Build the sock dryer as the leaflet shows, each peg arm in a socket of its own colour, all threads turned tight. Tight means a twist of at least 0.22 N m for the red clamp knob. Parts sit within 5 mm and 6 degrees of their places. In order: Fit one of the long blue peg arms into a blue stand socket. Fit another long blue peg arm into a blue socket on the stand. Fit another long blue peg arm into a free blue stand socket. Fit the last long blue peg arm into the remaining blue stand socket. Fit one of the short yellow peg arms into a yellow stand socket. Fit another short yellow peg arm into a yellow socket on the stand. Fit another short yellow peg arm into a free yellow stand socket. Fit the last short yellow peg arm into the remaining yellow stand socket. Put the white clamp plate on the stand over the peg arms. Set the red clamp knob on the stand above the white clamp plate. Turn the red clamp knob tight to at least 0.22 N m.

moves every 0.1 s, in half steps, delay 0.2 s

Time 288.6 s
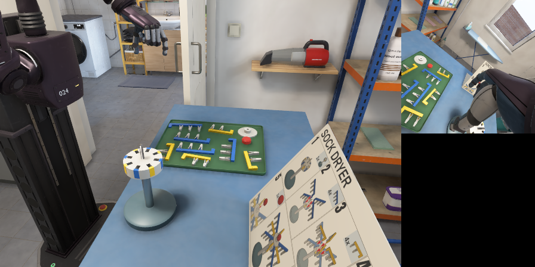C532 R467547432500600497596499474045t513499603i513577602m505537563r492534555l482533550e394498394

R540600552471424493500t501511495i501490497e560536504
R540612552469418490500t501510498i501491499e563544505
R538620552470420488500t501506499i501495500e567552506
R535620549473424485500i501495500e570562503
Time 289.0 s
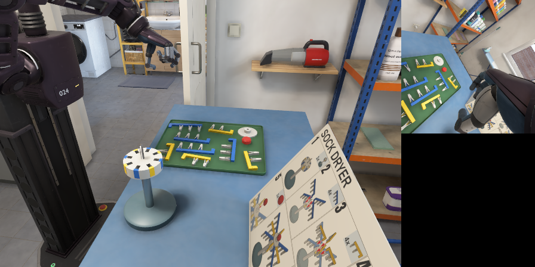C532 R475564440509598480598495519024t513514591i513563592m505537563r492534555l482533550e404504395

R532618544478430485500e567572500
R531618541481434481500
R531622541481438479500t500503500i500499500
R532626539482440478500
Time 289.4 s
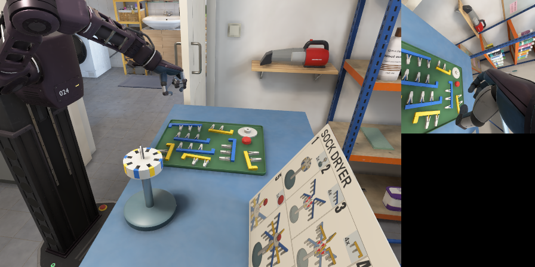C532 R483588449530591473575495565017t514518590i515557592m505537563r492534555l482533550e417515396

R530628539483444474500t500504500
R527620534487450475500t500501499i500497499m500500499
R522612530489456476500t500504498i501493497m500500497r500500498l500500498e524636491
R518588522491466481500t500501499i500498499m500500499r501500500l501500500e511608493
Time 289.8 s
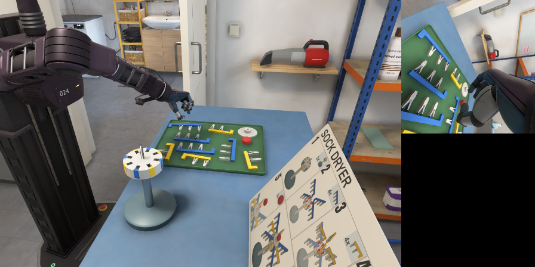C532 R490612457554582479543495590013t514521591i514557592m505537563r492534555l482533550e429538395

R512560514494478486500t500500501i499502501m500500501r500500501e505578497
R508534509496488492500i499504502r500500501l500500501
hold
Ri500501500
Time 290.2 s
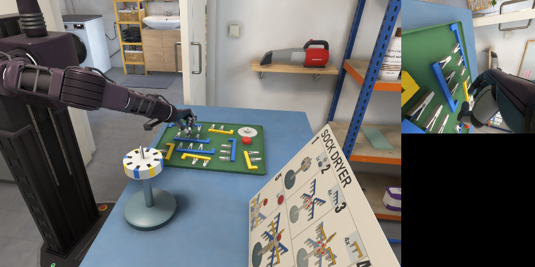C532 R494628461566574487522497597011t514523590i515555591m505537562r492534555l483533550e433559394

R497500501501500498500
hold
hold
R499504502
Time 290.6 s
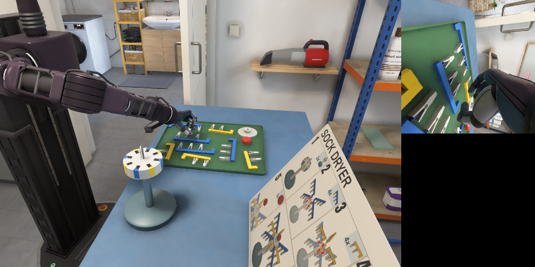C532 R494629461567573488521497598012t514522591i514556591m505537562r492534555l482533550e433561394

R499512502
R499522504
R499530504
R499538504500502500500
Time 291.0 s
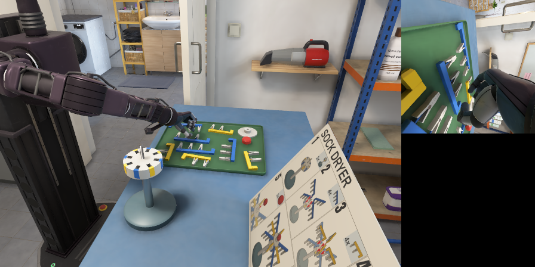C532 R494631461567573488521497598012t514522591i514557591m505537562r492534555l482533550e432563394

R499536504
R499528504
R499518502
R499510502
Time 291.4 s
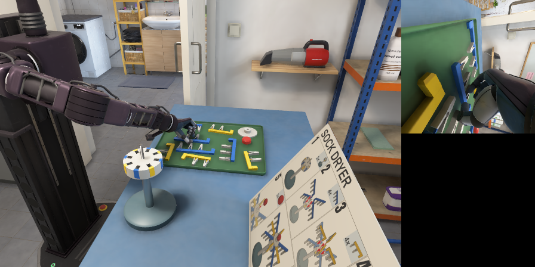C532 R494638462567573488522496597012t514522591i514557591m505537562r492534555l482533550e432569395

hold
hold
R499504502t502504500i501495500
hold
hold
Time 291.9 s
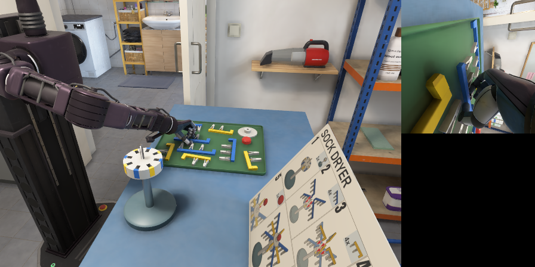C532 R494639462567573487522496597012t513523590i514557591m505537562r492534555l482533550e432572395

Ri500495500
R498504499t501502501
Rt501497501i501495501
Ri501495500
